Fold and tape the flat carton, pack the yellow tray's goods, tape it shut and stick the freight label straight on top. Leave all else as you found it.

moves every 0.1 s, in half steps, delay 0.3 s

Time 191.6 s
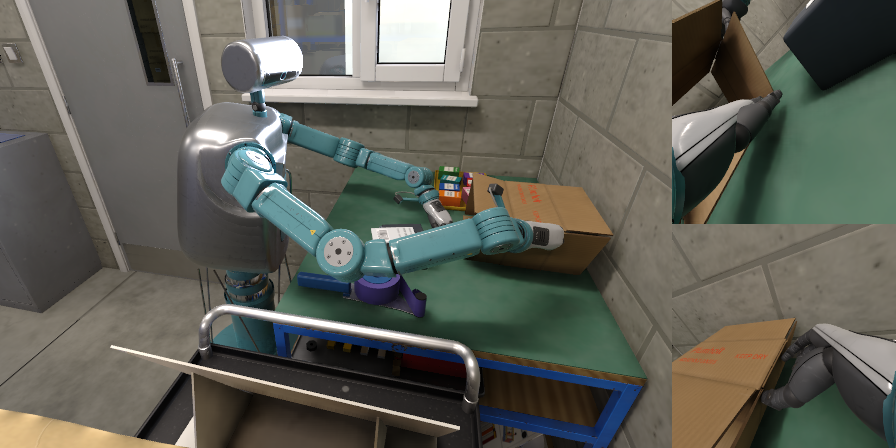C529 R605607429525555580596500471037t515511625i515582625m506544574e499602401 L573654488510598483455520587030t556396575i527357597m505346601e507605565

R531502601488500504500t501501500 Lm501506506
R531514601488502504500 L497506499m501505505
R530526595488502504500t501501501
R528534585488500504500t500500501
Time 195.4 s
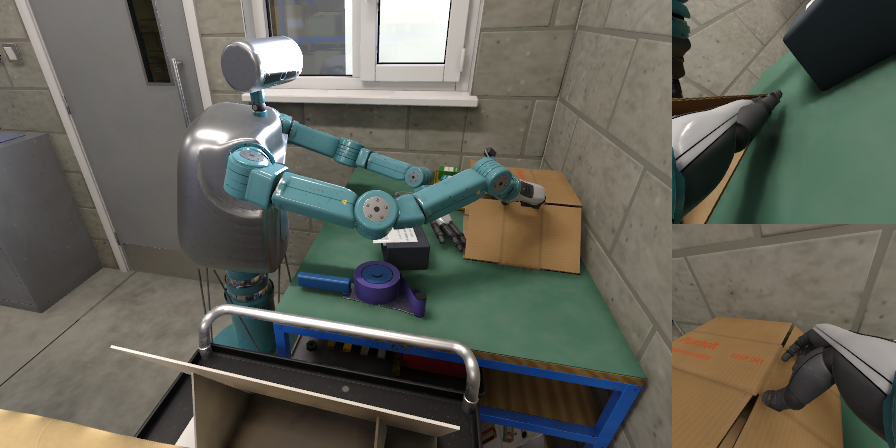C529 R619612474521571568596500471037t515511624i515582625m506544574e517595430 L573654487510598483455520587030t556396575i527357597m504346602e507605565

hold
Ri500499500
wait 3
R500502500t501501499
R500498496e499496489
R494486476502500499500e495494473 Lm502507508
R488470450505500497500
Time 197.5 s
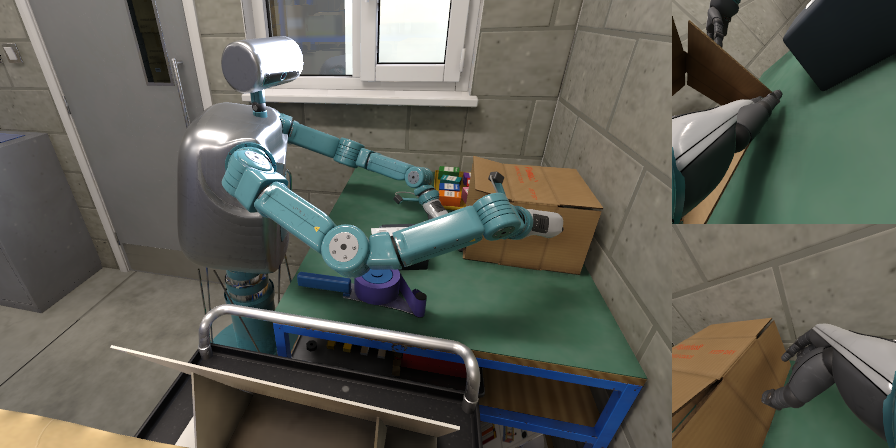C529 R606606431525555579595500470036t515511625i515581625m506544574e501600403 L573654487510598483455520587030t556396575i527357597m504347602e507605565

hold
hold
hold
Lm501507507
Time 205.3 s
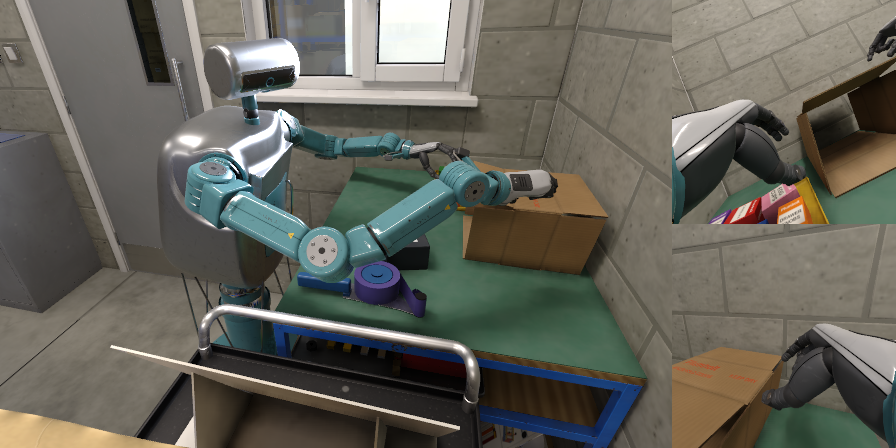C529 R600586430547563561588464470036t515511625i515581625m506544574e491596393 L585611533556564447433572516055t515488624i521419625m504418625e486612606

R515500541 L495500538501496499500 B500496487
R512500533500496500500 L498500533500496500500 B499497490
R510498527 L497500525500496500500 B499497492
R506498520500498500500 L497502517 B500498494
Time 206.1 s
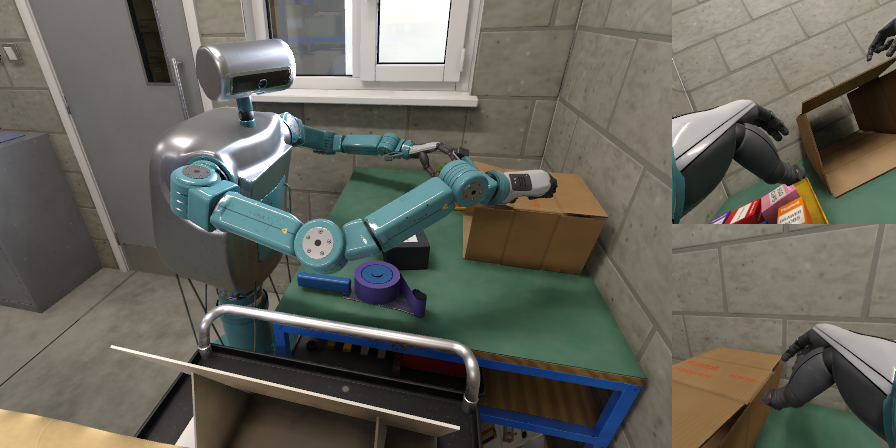C529 R599586430547563561588464469036t515511625i515581625m506544574e489593395 L585611533556564447433573517055t515488624i521419625m504418625e485607605

hold
L500500500
hold
hold
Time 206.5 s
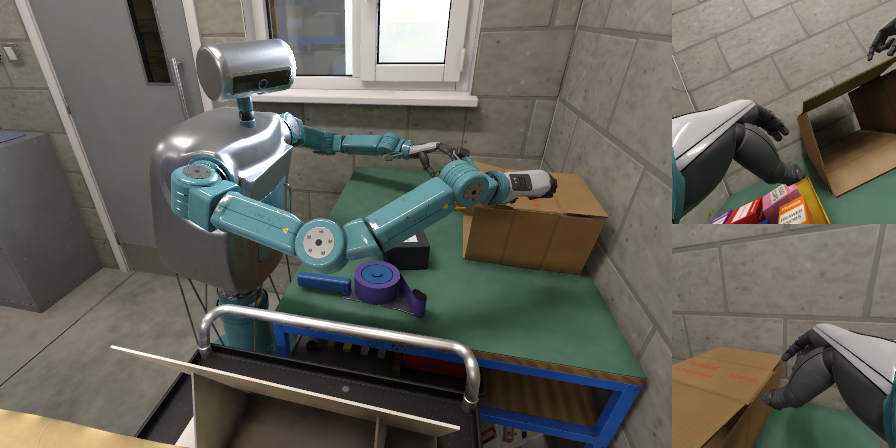C529 R600586431547563561588464469036t515511625i515581625m506544574e490593396 L585611533556564448433573516055t515488624i521419625m504418625e484608605

E505501
E523505
E553510
E587517
E616522
E635526
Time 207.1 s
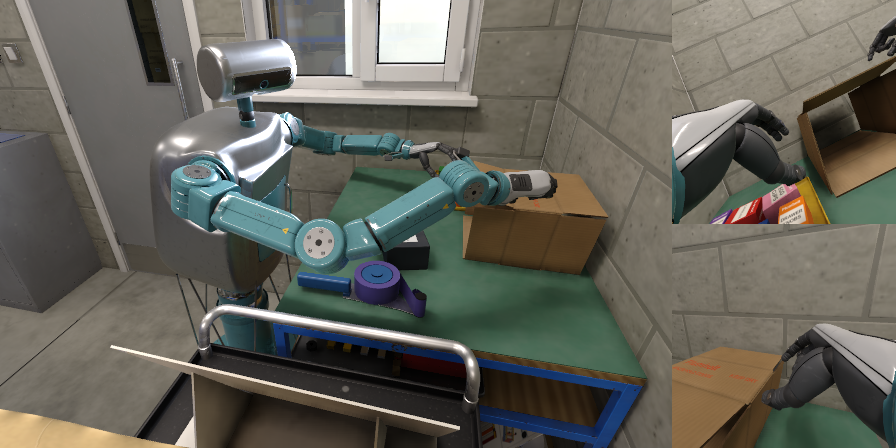C529 R600586431547563561588464469036t515511625i515581625m506544574e490593396 L585611533556564448433573516055t515488624i521419625m504418625e484608605

E643527
E637526
E619523
E589517
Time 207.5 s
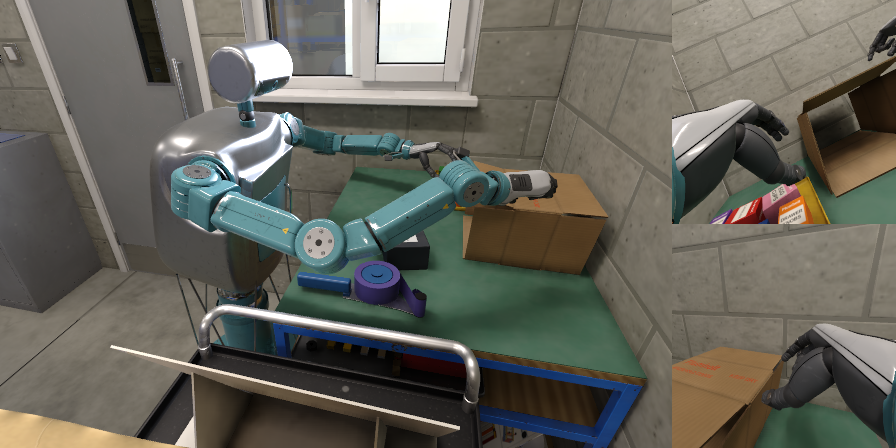C529 R600586431547563561588464469036t515511625i515581625m506544574e490593396 L585611533556564448433573516055t515488624i521419625m504418625e484608605

E553510
hold
hold
hold
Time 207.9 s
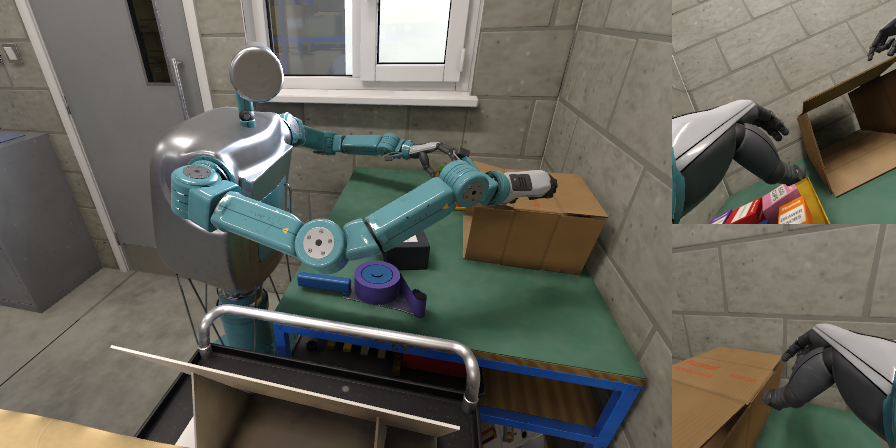C529 R600586431547563561588464469036t515511625i515581625m506544574e490593396 L585611533556564448433573516055t515488624i521419625m504418625e484608605

hold
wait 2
R499512502499502497500 L516502496499500497500
R499526504495502494500 L535506494495498494500
R500548508490504491500 L566512491490496493500
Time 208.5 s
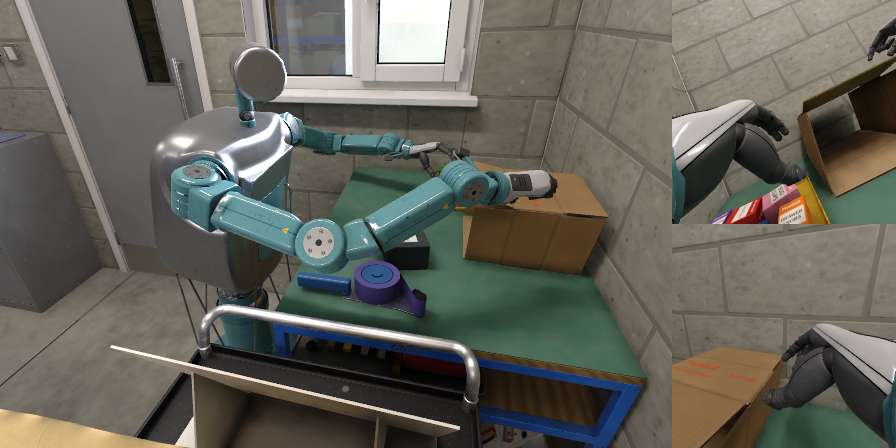C529 R600586431547563561588464469036t515511625i515581625m506544574e490593396 L585611533556564448433573516055t515488624i521419625m504418625e484608605

R501562511487506488500 L588516485486494491500
R507572513484508485500 L602520481488494492500
R514576510483506482500 L606524476491496495500
R520576510483504480500 L606526468494498500500
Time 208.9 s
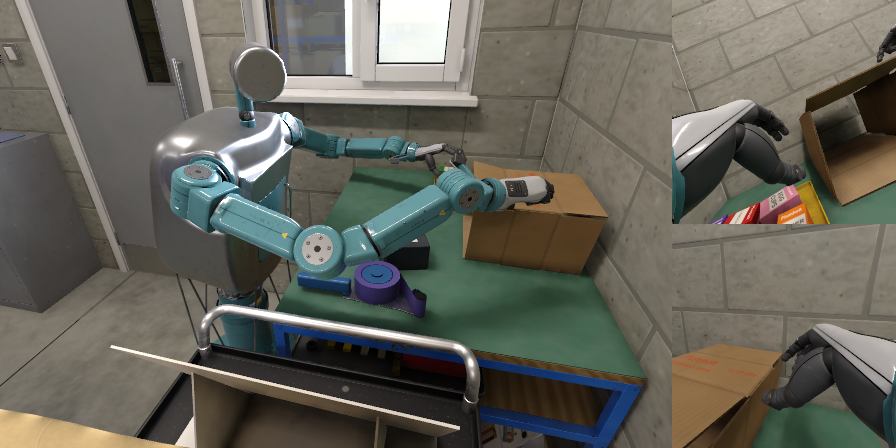C529 R600591431551564558586460469036t515511625i515581625m506544574e488597395 L592612532559560446435575513055t515488624i521419625m504418625e489611601

R526576510485504481500 L603528458499498504500
R529572509484502483500 L595528450505500506500
R529566509486500485500 L585526449508502507500
R521550506489500488500 L565514459509500505500
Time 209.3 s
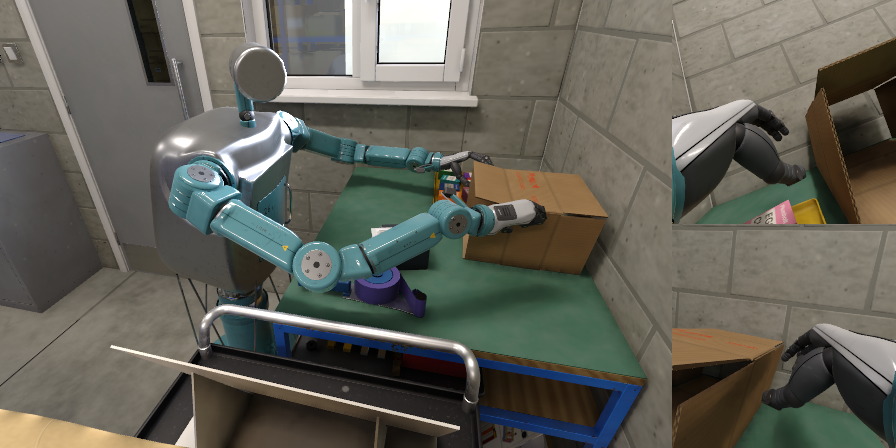C529 R603607433561563548579446471036t515511625i515581625m506544574e486607399 L614617527562554443437578506055t515488624i521419625m504418625e505610587

R513532504494500492500 L542504473510500503500
R506516502497500497500 L519502487
L508500496
R502500501
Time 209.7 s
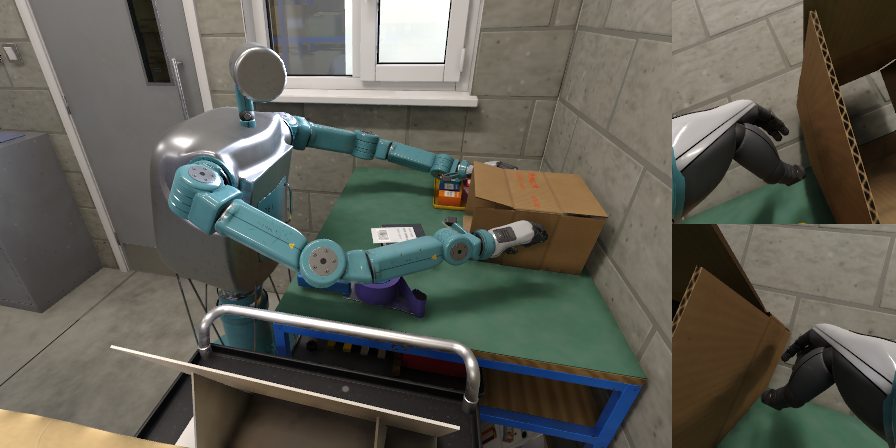C529 R608620435568560541572435477036t515511625i515581625m506544574e488610406 L631622517559559445434575510055t515488624i521419625m504418625e521598567

hold
hold
hold
hold
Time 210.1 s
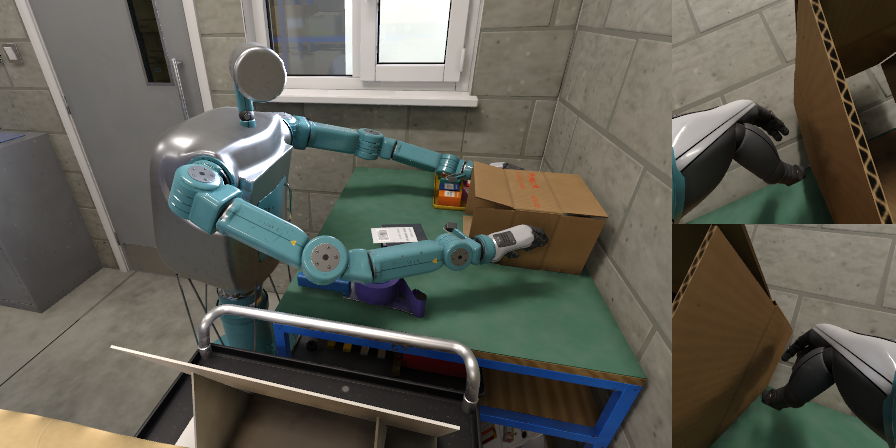C529 R609622435569560540571433478036t515511625i515581625m506544574e488609408 L634622515559561446434574511055t515488624i521419625m504418625e523596562

R498498499
hold
hold
hold
R501500503 L497500497
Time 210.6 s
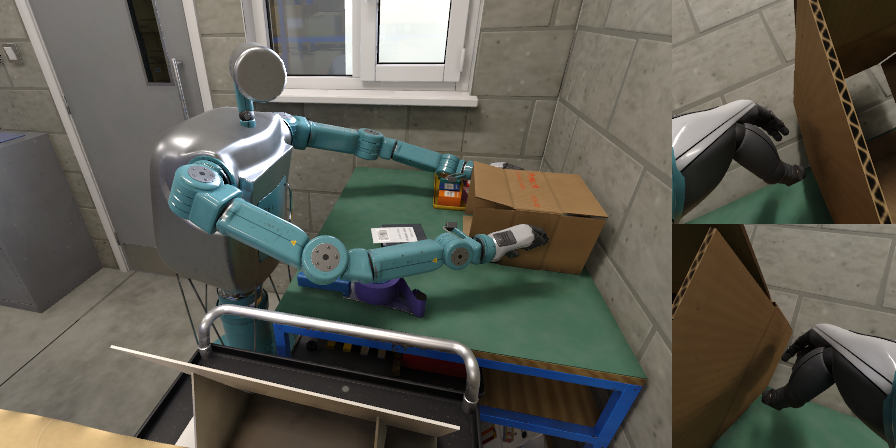C529 R609622435569560541571433478036t515511625i515581625m506544574e488609408 L634622515559561446434574511055t515488624i521419625m504418625e523596562

R502500507 L494500494500498500500
R504498516500498500500 L491500487
R504500522 L491500481
R506500523 L493500477
R506502521 L494498479
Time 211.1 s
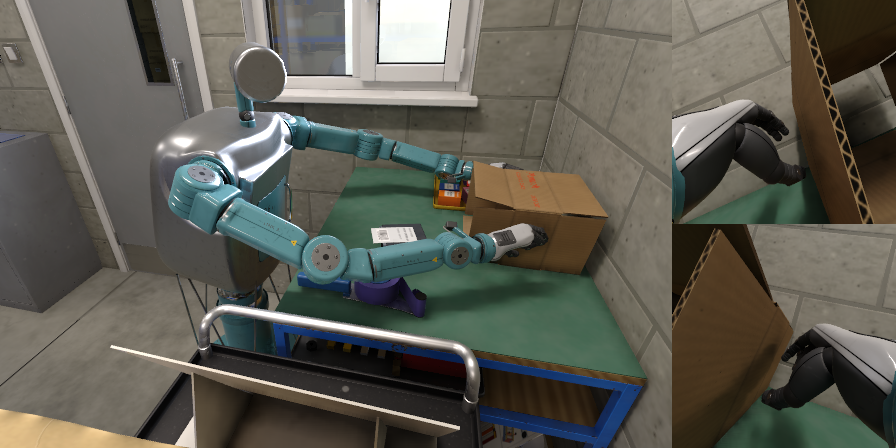C529 R609622436569560541571433478036t515511625i515581625m506544574e489609408 L633622514559561447434574511055t515488624i521419625m504418625e523597563

R505494516 L494494486
R500486515 L490488491499500502500
R487472515503496509500 L477474506501496511500t504500500
R474456523507494519500 L459456517504496520500
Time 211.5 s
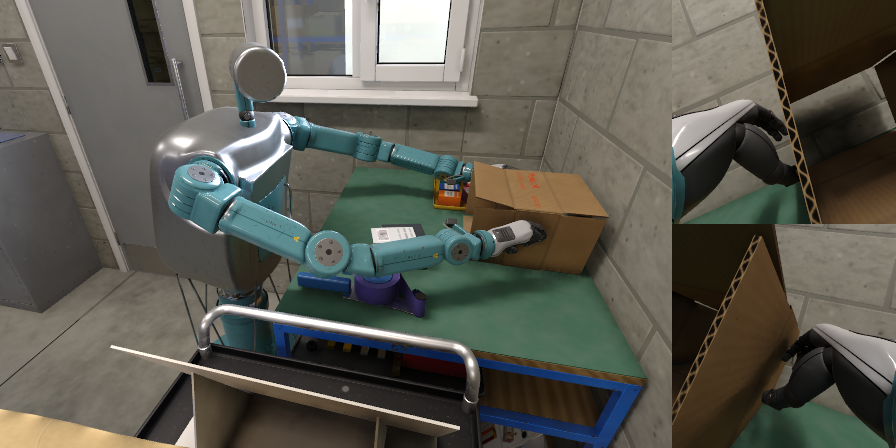C529 R611622440569560541571433478036t515511625i514582625m506544574e490608412 L631622510559561447434574511055t512488624i521419625m504418625e522599564

R460442534506492527500t502501500 L441440530506494527500t505500500
R452438540507490531500e500476466 L428436536507492531500
R448436540508488534500i501500501 L421438538508492536500t506500500i501499500
R448440540510488536500t503501500i502500501 L422438537507492538500
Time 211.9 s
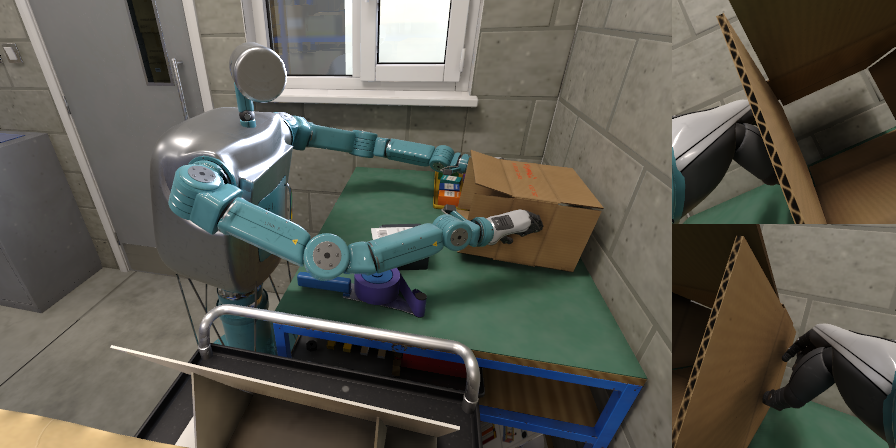C529 R607615444562565544578441478036t514511625i514582625m506544574e489609410 L625616513554568450426567511055t512489624i521419625m504418625e519599572

R447442542508488536500 L424440537507492538500
R449442545508488536500 L424444537505492537500t506499501
R448444545507490538500t503500500i501500500 L422446537505490537500
R448448547505490537500t504500500 L424448537505490537500
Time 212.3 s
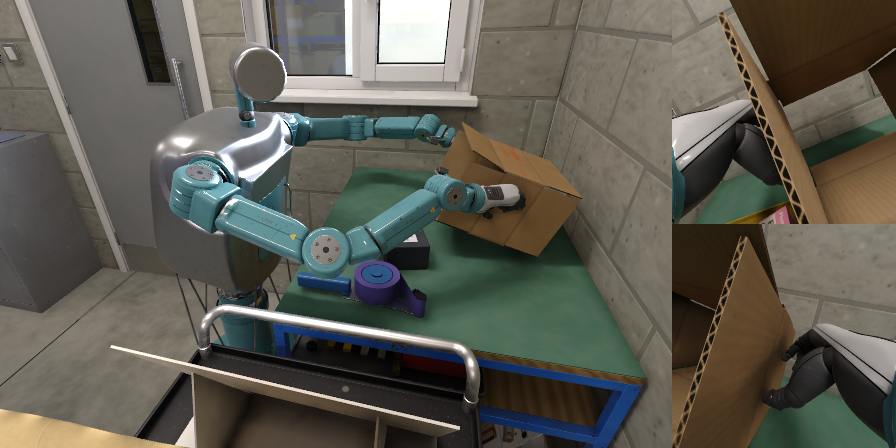C529 R596603451541575552591463481036t514512624i515582626m506544574e490602404 L609603522539582458412546508056t514489624i521418625m504418625e513589587

R448454547505488537500i501499499 L424452537503492539500t506499500
R450458547505488537500t505500500 L426456538503492539500i501500500e485462516
R450462547505488537500 L426462538503490539500e485464514
R450466547503488537500 L424466537501490538500t506500500
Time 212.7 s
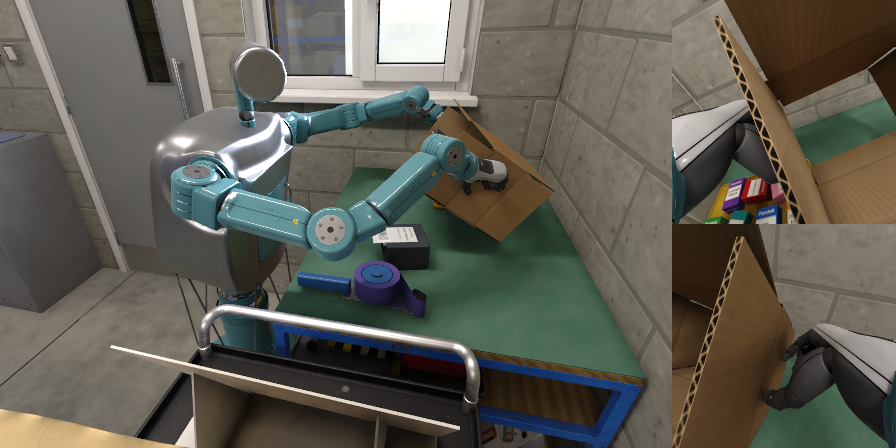C529 R584593460517581557598489486036t513512624i515582626m506544574e493592406 L593593531520591464402522503055t514488625i521418625m504418625e508580595

R449472549503490537500t506500500 L424472537501490538500t507500500
R449474549501490536500e508446536 L426474538501492538500
R449478549501488536500t506501500e503440532 L426478536501492538500i501501500
R449486549501490536500e503444532 L426486536499490537500
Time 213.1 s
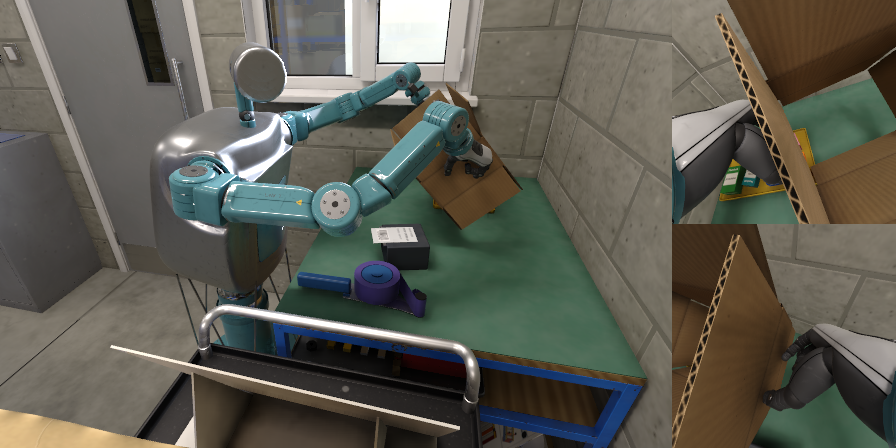C529 R573586468491580559599516494036t514512624i515582625m506544574e496582412 L576586540497594466400496496055t514488624i521417625m504418625e504573598

R450510547501490536500t506501500e502466528 L429510534499490537500t507501500
R452536548500490534500i500499501e502488521 L433538534498490535500i501502500
R454558547498492533500t507501501e501504517 L436560532498490535500
R454572547498492533500e500512515 L436572531498492533500
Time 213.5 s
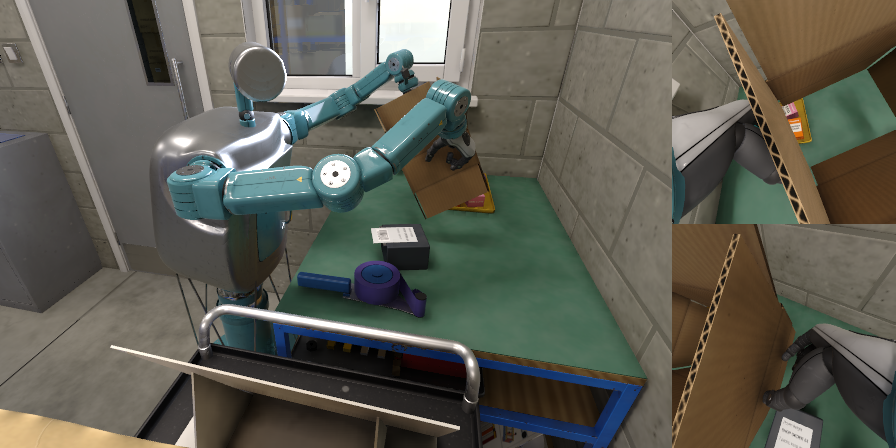C529 R562582477467574558591540501036t514512624i515582625m506544574e497571418 L560582549475591466405470489055t515488624i521417625m504418625e501570601

R455578545498492533500e502514520 L436578531496492532500
R455578545499492531500t508501500i501499500e504516522 L439576529496490532500
R460570540498494527500e503514524 L446568525496492528500t507500501
R469558532498496520500t508500500e502510521 L459558519496494520500t508500501i500501501
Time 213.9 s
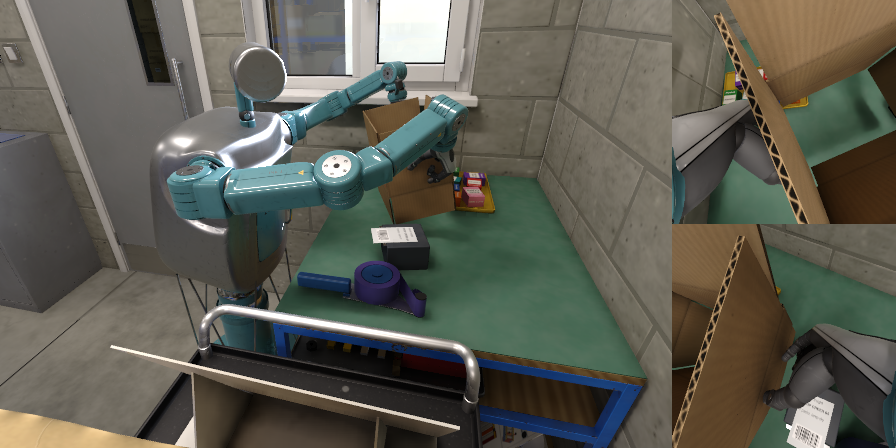C529 R552595484446565554579561506036t514512624i515582626m506544574e498570422 L546595556457582463416448484055t515488624i521418625m504418625e493573607

R481538521498496512500t509500500e500504515 L477540507498496512500
R492520512e498502508 L492522500i500501500
R498508508e499500502
Ri501499500
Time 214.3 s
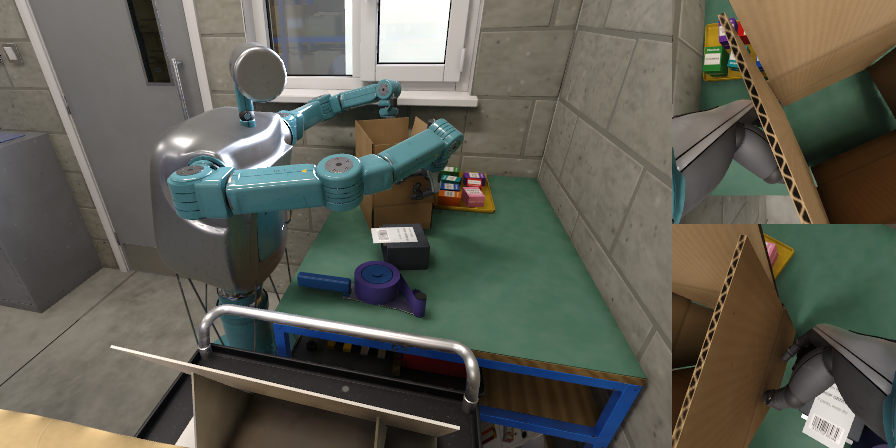C529 R545608490434555550567573508036t514512624i515582626m506544574e498573426 L535608562445573459427434482055t514488625i521419626m504418625e483576613

Lt509499500
Rt508503501i501500500 Li501499500
R498500506 L501502498t509498500
R499500496i501501500 L500502508
R501500484t508504500e499492483 L498502520t509498499i500499500
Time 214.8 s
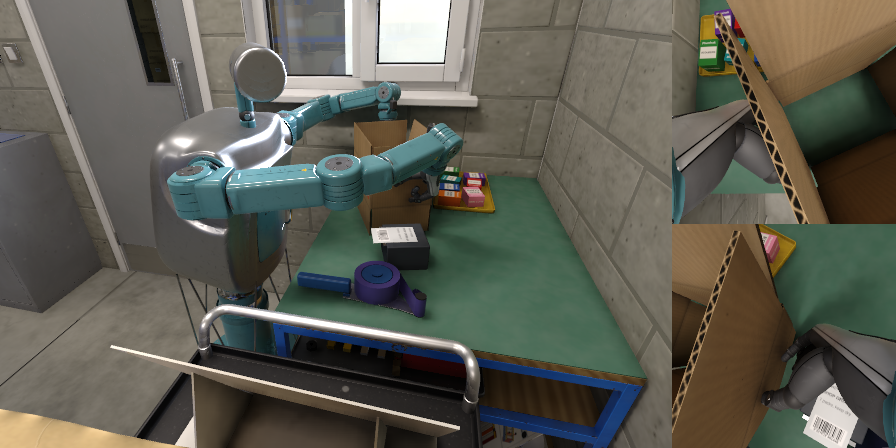C529 R544609490433555550567574508037t515510624i515580625m506544574e498573426 L534609562444572459428433482056t514490625i521420625m504418625e482576613

R504502474500502500500t506503500i500501500e497490476 L498502527t506497499
R504500472t498501500i499501500 L497502529t499499500
R501500482t494499500 L499502518t494501500
R500500494t493498500 Lt493501500
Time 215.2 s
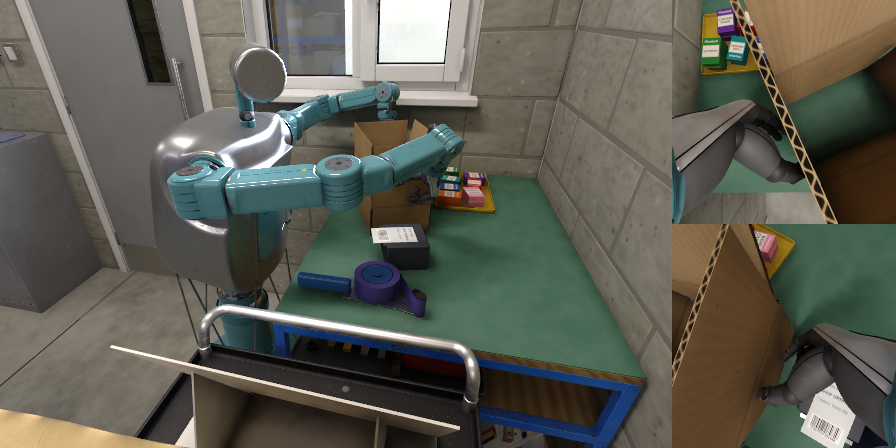C529 R544609488433555550567574508034t522513625i516581626m506544574e498573425 L534609565444572459428433482054t522488624i522419625m504418625e481576614

L499500502
hold
hold
R497498495504502495500
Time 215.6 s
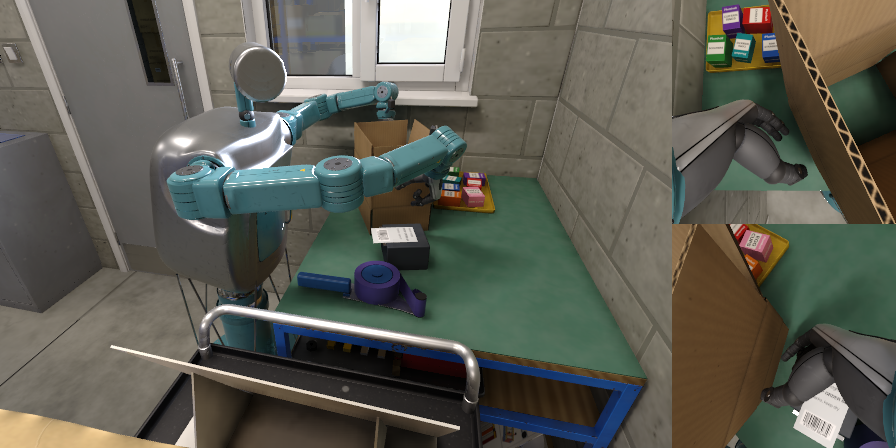C529 R545609485433555550567574508035t517513625i515582626m506544574e498572422 L534610568444572458428433482055t517488624i521419625m504418625e479576615

R493492489505504489500
R484486483510506482500
R475480478512508474500
R470478474516510469500
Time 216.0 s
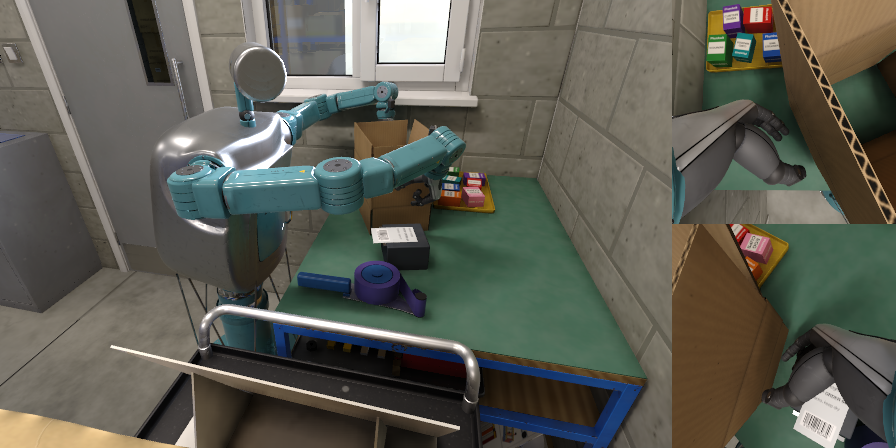C529 R545609485435556552568572508036t515512625i515582626m506544574e498572420 L534610568444572458428433482055t516488624i521419625m504418625e479576615

R471476472516510467500
R470478474516508469500
R472478477515508471500 L500500500
R477484480511506476500
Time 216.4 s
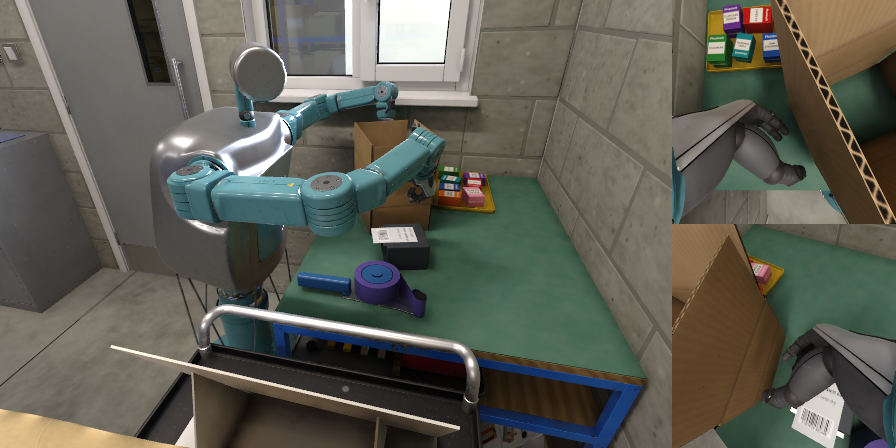C529 R540605480450562561582557510036t515512625i515582626m506544574e493573400 L534610568444572458428433482055t516488624i521419625m504418625e479576615

R485490487509504486500
R493496496
R498498499501500498500
hold
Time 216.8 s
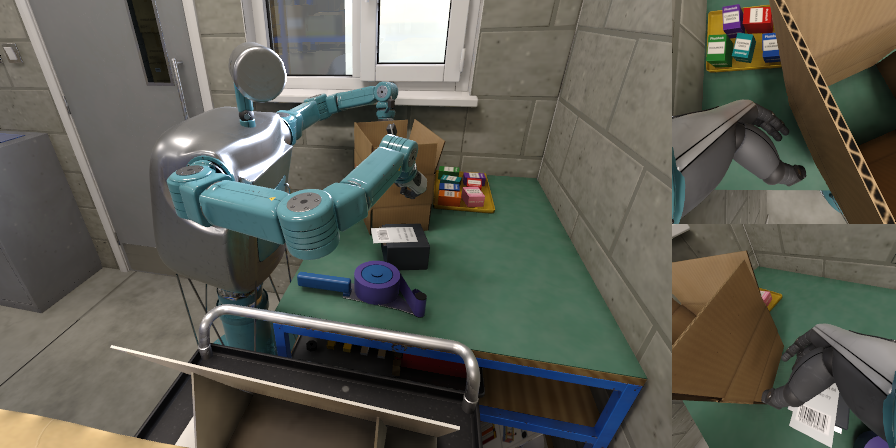C529 R536601476466564569592539509036t515512625i515582626m506544574e485574384 L534610568444572458428433482055t516488624i521419625m504418625e479576615

hold
R500502500
Re500494500 L500498500
L500496500
R500500500e497492501 L500492500e500492500
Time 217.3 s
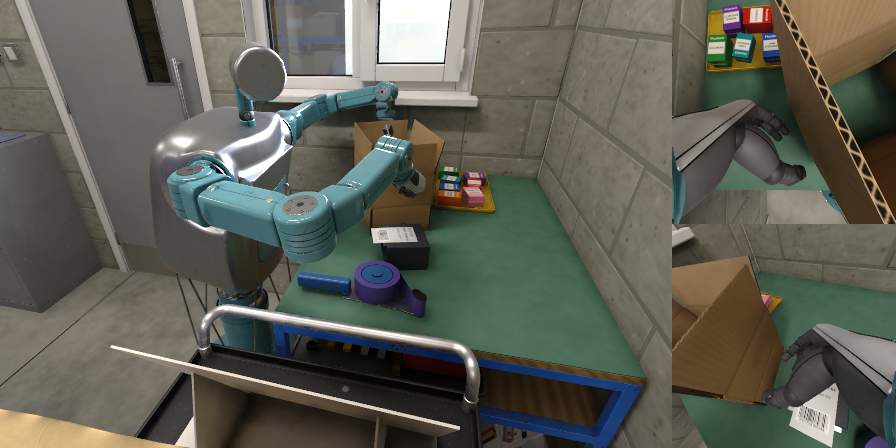C529 R535601476467564570592537509036t515512625i515582626m506544574e483574382 L534610568444572458428433482055t516488624i521419625m504418625e479576615

Re497494503 L500490500e498488499
Re497494503 L500488500e498486499
Re497494503 L500486500e498486499
Re495490503 L500482500e498484499
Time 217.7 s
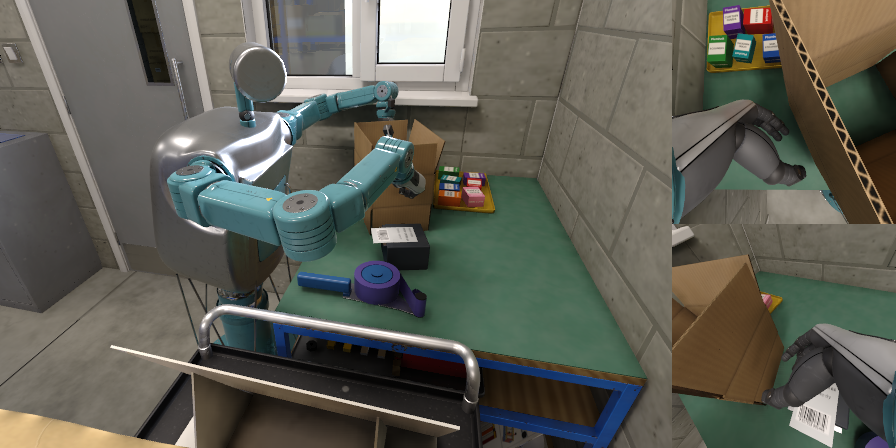C529 R535601476467564570592537509036t515512625i515582626m506544574e483573382 L534609568444572458428433482055t516488624i521419625m504418625e479575615

Re494488505 L498480499e498482499
Re492488504 L500476500e498478499
R500502500e492488506 L500474500e498476499
Re492486506 L500472500e498474499
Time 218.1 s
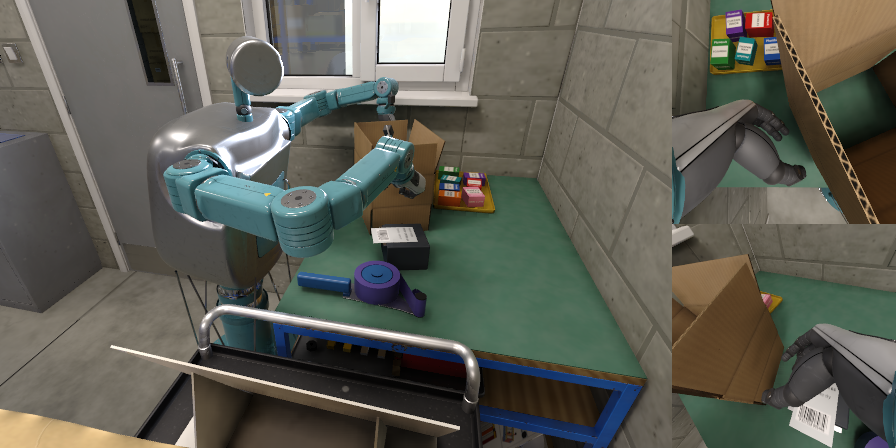C529 R535601476467564570592537509036t515512625i515582626m506544574e482571383 L534606568444572458428433482055t516488624i521419625m504418625e479572615

Re492484506 L500470500e498472499
Re492484506 L500466500e498470499
Re491482508 L500466500e498470499
Re491480510 L500464500e499468497
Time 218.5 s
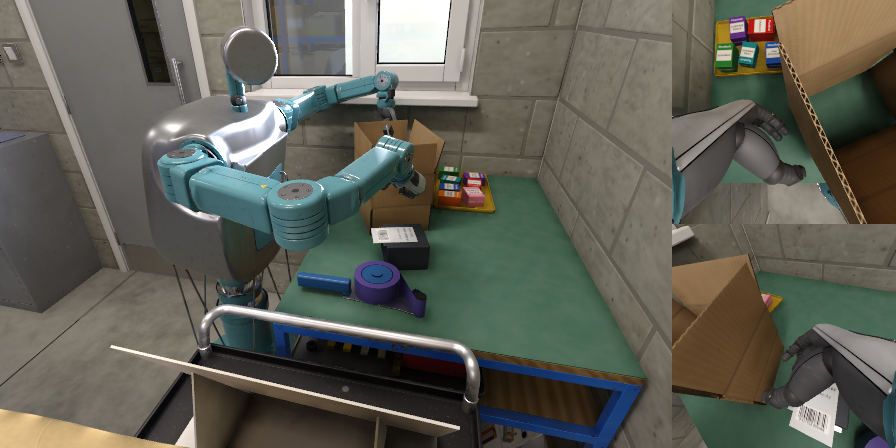C529 R535601476467564570592537509036t515512625i515582626m506544574e481568384 L533600568444572458428433482055t516488624i521419625m504418625e479567614

Re491480510 L500462500e499466497
Re491480510 L500460500e499464497
Re491480510 L500460500e499462497
Re490480512 L500458500e499462497
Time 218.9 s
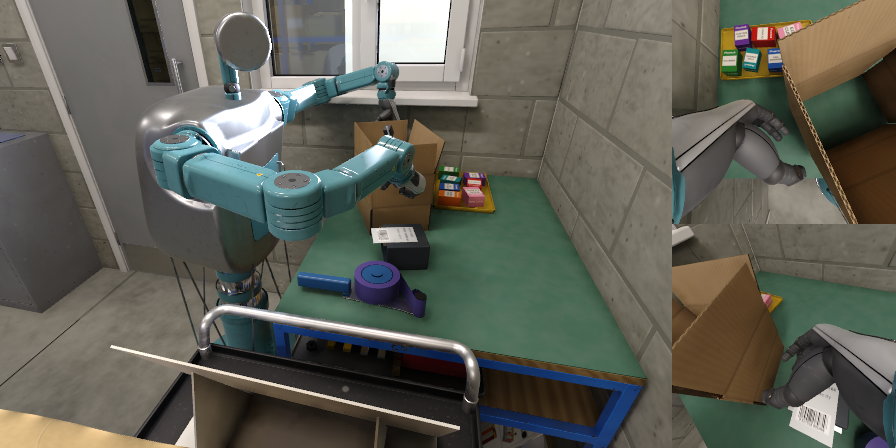C529 R535601476467564570592537510036t515512625i515582626m506544574e479564385 L533593568444572458428433482055t516488624i521419625m504418625e479560614

R500502500e490478512 L500456500e499460497
R500500500500500500500e492478512 L500454500e499460497
Re492480512 L500452500e501464496
Re492482512 L500454500e501464496
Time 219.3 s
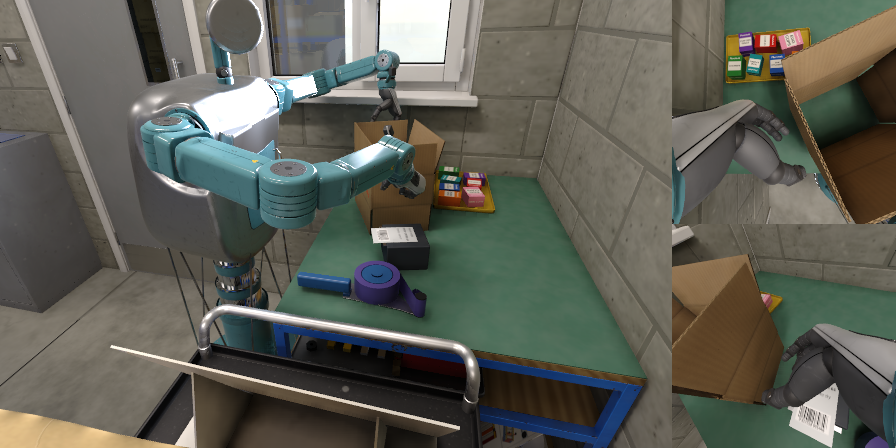C529 R535601476467564570592537509036t515512625i515582626m506544574e477560387 L533584568444572458428433482055t516488624i521419625m504418625e479552613

Re492482512 L500454500e501464496
Re492482512 L500458500e501464496
Re491480514 L500460500e499464496
Re491480516 L500458500e499460497
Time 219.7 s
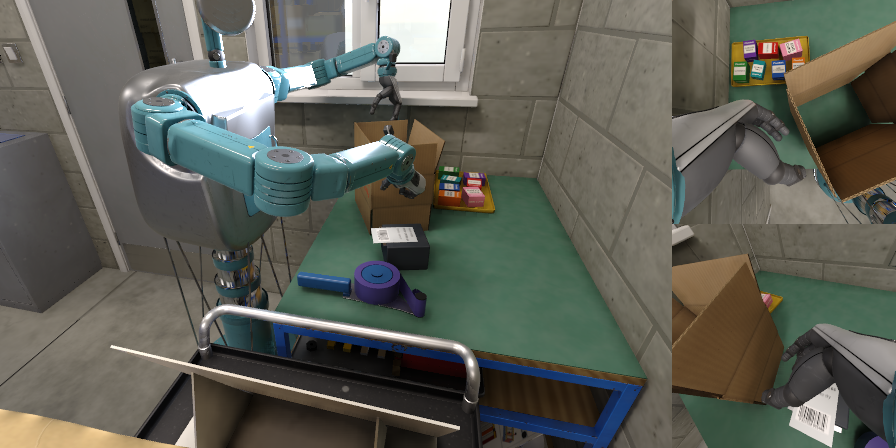C529 R535601476467564570592537510036t515512625i515582626m506544574e475556390 L533574568444572458428433482055t516488624i521419625m504418625e479544612

Re491478516 L500454500e499458496
Re493478517 L500454500e499458496
Re493480517 L500458500e499460497
Re493482517 L503458499e499462497
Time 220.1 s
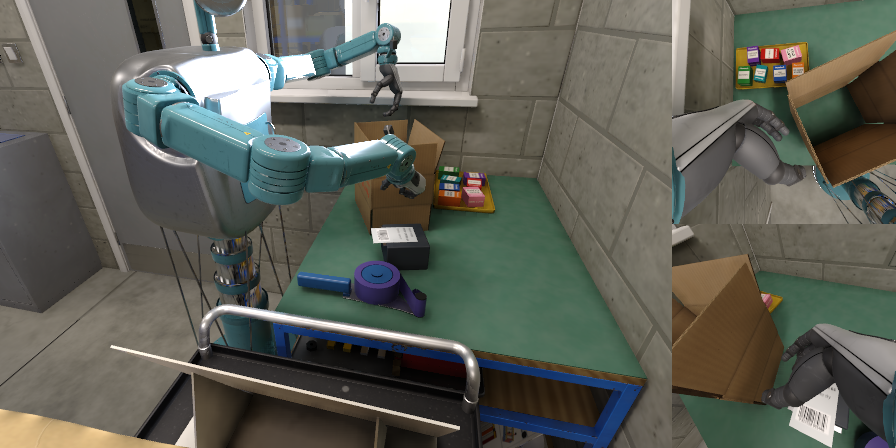C529 R535601476467564570592537510036t515512625i515582626m506544574e473552393 L533565568444572458428433482055t516488624i521419625m504418625e479536612

Re492482519 L503460499e501464496
Re492480519 L500458500e499462497
Re494480521 L500456500e499460497
Re494480521 L500456500e499460497
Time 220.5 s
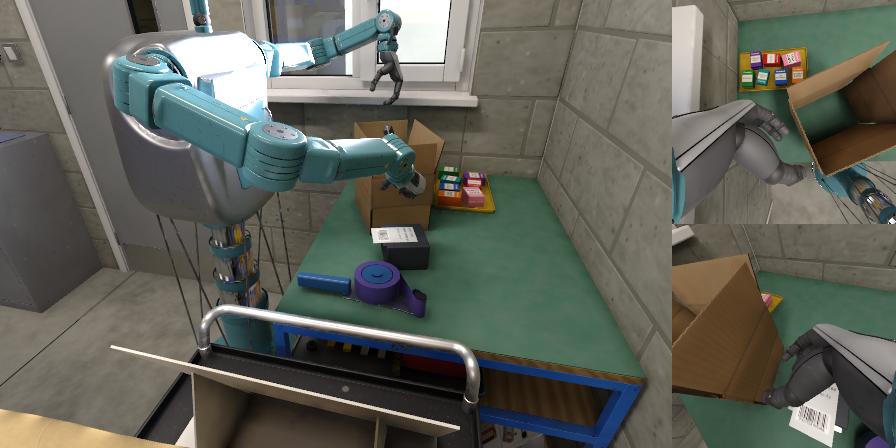C529 R535601476467564570592537510036t515512625i515582626m506544574e471548396 L533555568444572458428433482055t516488624i521419625m504418625e479528611

Re493482523 L500458500e499462497
Re492482525 L500460500e499462497
Re492480525 L500460500e499460497
Re494480525 L500462500e499460497
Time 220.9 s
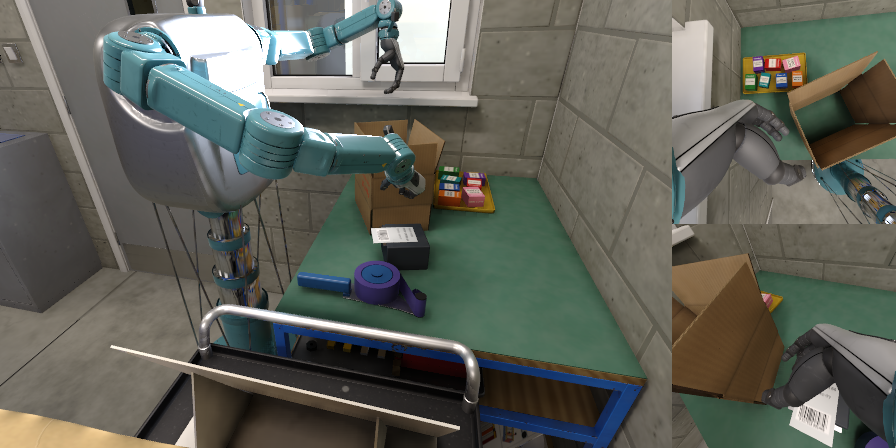C529 R535601476467564570592537510036t515512625i515582626m506544574e470544401 L534546568444572458428433482055t516488624i521419625m504418625e479519610

Re494480527 L500464500e499464497
R500500500e493480529 L500466500e498464499
Re496482528 L500468500e498468499
Re497484524 L500472500e501472498
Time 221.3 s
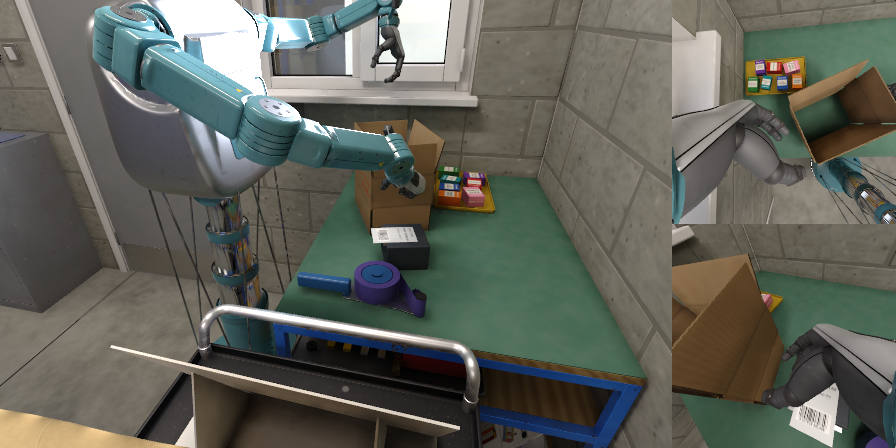C529 R535601476467564570592537510036t515512625i515582626m506544574e468540406 L534538568444572458428433482055t516488624i521419625m504418625e479511610

Re497486522 L500474500e501476498
Re497486522 L502474501e501478498
Re498488520 L500476500e501482498
Re498490520 L500478500e501484498
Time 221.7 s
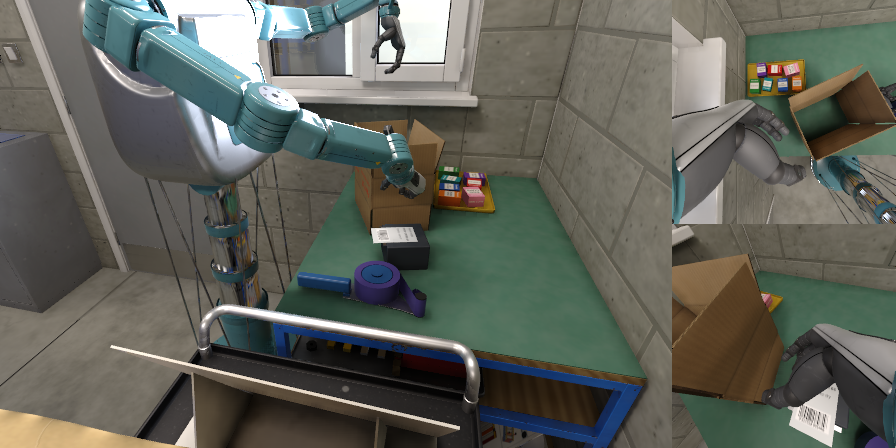C529 R535601476467564570592538510036t515512625i515582626m506544574e467536412 L533531568444572458428433482055t516488624i521419625m504418625e479504609

Re499490518 L500482500e501486498
R500498500 L500486500e501490498
L500488500e501494498
L501490498e501496498
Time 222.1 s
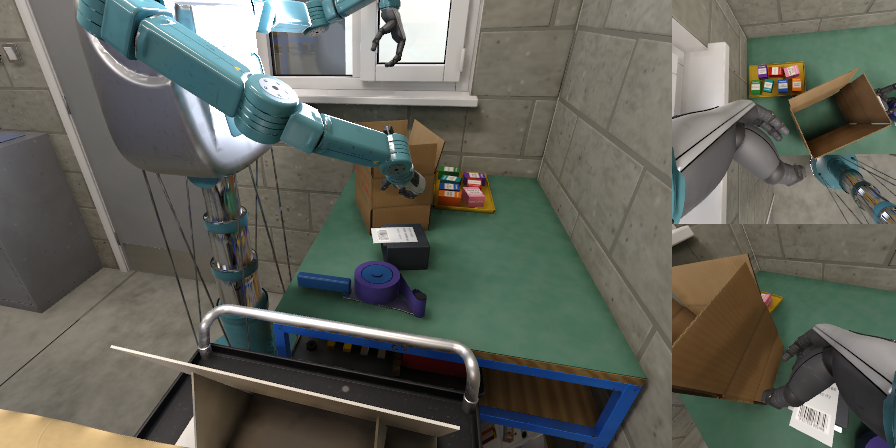C529 R535601476467564570592537510036t515512625i515582626m506544574e466533417 L534526568444572458428433482055t516488624i521419625m504418625e479500609

L501494498
hold
hold
hold
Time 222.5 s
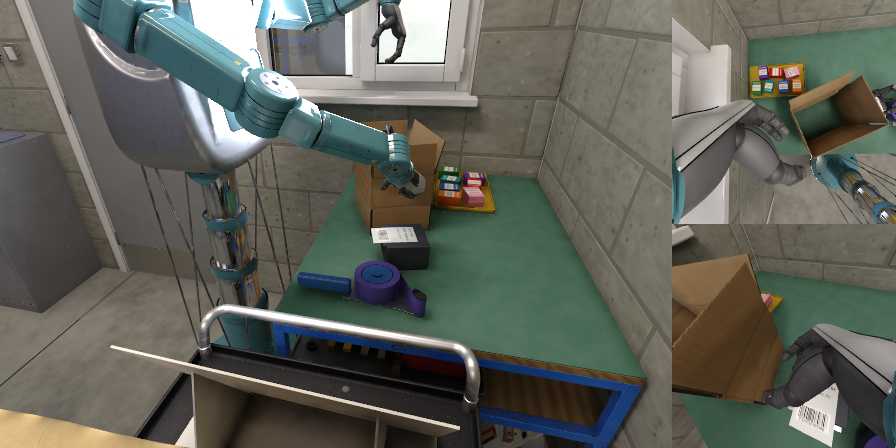C529 R535601476467564570592537510036t515512625i515582626m506544574e466532419 L534524568444572458428433482055t516488624i521419625m504418625e479499608

R501498496 L501498498 B500500501
R498498493 L502498494 B500501502
R497500491500502500500 L503500490500502500500 B500502504
R497500489 L504500487 B501502505
R497500484500502500500 L505500485500502500500 B501502507
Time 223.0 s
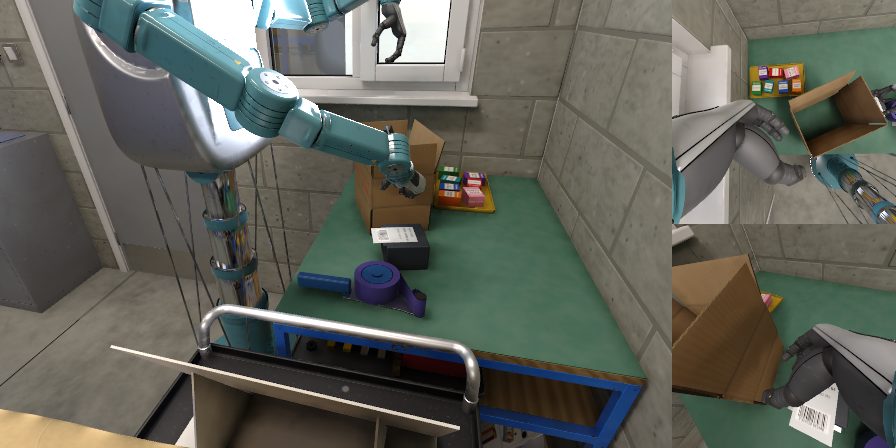C529 R535601475467564570592537510036t515512625i515582626m506544574e466532419 L534523568444572458428433482055t516488624i521419625m504418625e479499608

R494500479500504500500 L507500479500504500500 B501503508
R493500477500504500500 L506500477500504500500 B501503510
R492500474500504500500 L506498475500504500500 B501504511
R491500470500506500500 L508500471500504500500 B501504512
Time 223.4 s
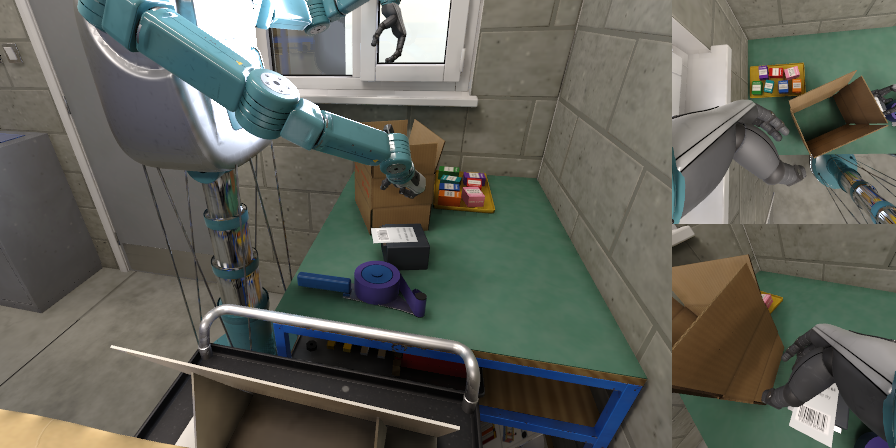C529 R535601476467564569592537510036t515512625i515582626m506544574e467532417 L534524568444572458428433481055t516488624i521419625m504418625e480499609

R490500467500506500500 L511500468500506500500 B501505513
R490500464500506500500 L511500464500506500500 B502505514
R488500463500506500500 L510498461500506500500 B502505516
R487500461500506500500 L511500459500508500500 B502506517
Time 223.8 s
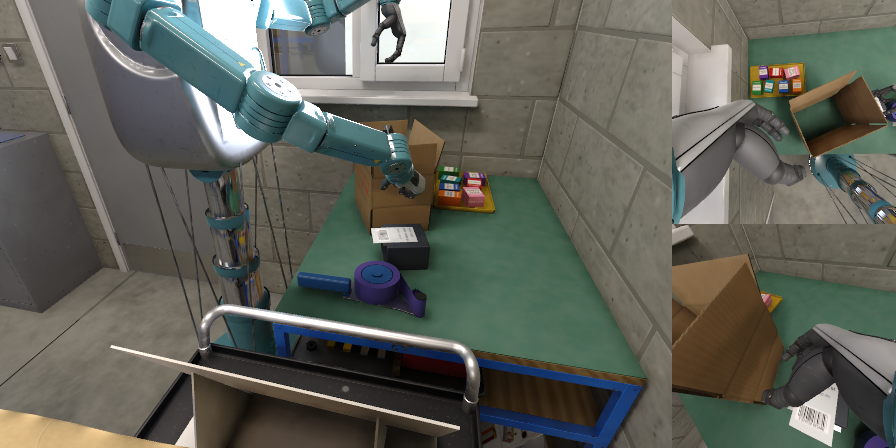C529 R535601475467564569592537509036t515512625i515582626m506544574e468532413 L534524568444572458428433481055t516488624i521419625m504418625e480500609

R487500456502506501500 L513500458500508500500 B502506518
R486500455502508501500 L512500455500508500500 B502507519
R486498452500508500500e482488455 L514500452500508500500 B502507520
R486498450500508500500 L514500449500508500500 B502507520
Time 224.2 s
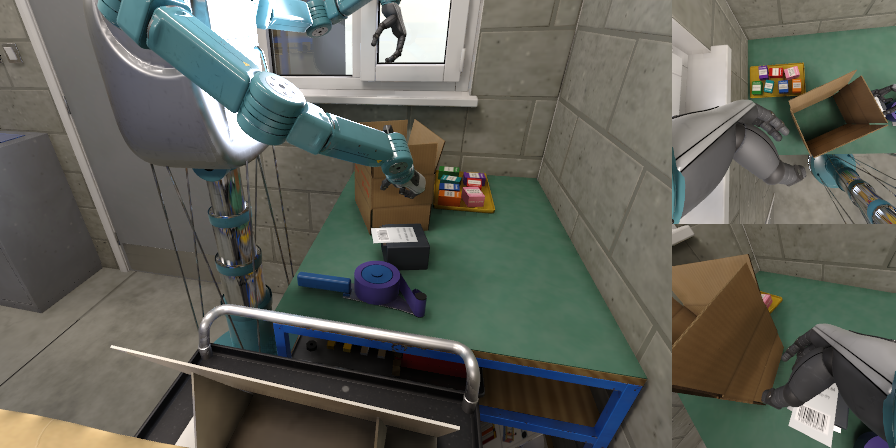C529 R535601476467564569592537510036t515512625i515582626m506544574e470532409 L534523568444572459428433482055t516488624i521419625m504418625e481501610

R486498449500508500500 L513500449500508500500 B502507521
R483502447500510500500 L513500446500508500500 B502508522
R483500446500510500500 L515500445498510499500 B502508523
R482500445500510500500 L516500445498510499500 B502508523
